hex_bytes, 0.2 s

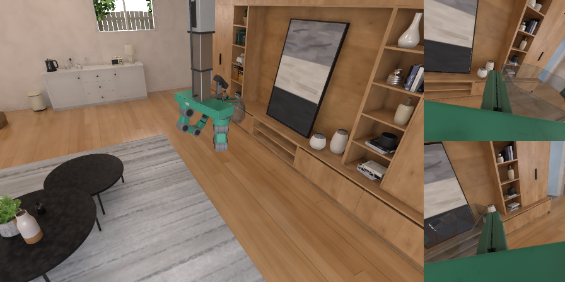R 280 851 2205, 100 -4 2, 2 -1 -100, 0. L 267 857 2356, 99 -2 10, 10 -1 -99, 0. Base. Camera 2021, 0 50 86, 100 0 0

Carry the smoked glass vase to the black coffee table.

800800800800800800FEC800800800800800800FFD64D9A782B
